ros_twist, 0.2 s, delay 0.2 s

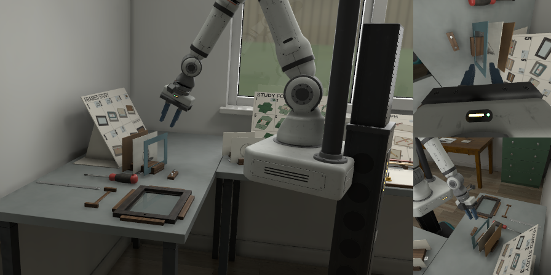R 521 92 198, 40 4 -92, 88 25 40, 33. Base. Camera -292 1182 450, 50 -84 -22, -85 -52 5

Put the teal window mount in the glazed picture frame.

twist: {linear: {x: 0.009, y: 0.010, z: -0.006}, angular: {x: 0.06, y: -0.03, z: -0.07}}
gripper: {position: 0.033}
cmd_vel: {linear: {x: 0.000, y: 0.000}, angular: {z: 0.00}}
